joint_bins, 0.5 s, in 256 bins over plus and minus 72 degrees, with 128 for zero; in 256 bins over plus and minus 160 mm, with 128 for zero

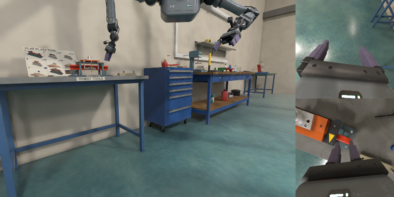R joints -17 107 -79 113 -2 -29 20, -1 -658 1013, -11 -40 -91, -97 26 0, 28. L joints 17 57 -53 104 -18 -8 -141, 478 187 1028, 53 -59 -62, -80 -59 -12, 94. Torso joints 655. Base. Camera 1380 -194 869, -99 -6 -16, -6 100 -1

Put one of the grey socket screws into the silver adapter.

119 114 111 125 167 148 113 76 128 128 128 128 128 128 128 255 128 128 128 128
